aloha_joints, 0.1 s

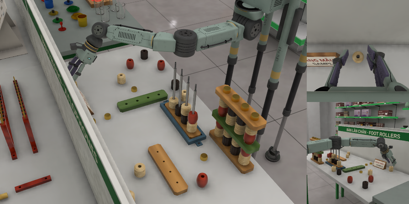R joints -3 94 91 60 -64 -64 128, 970 -326 85, 63 -13 -77, -20 -98 0, 52. Torso joints 618. Base. Camera 1456 934 1021, -46 -61 -64, -80 60 0
[-0.058, 1.648, 1.594, 1.042, -1.118, -1.113, 2.239, 0.44, 0.618, 0.000, 0.000, 0.000]

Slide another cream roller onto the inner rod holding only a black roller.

[-0.059, 1.629, 1.602, 1.045, -1.102, -1.101, 2.229, 0.44, 0.618, 0.000, 0.000, 0.000]
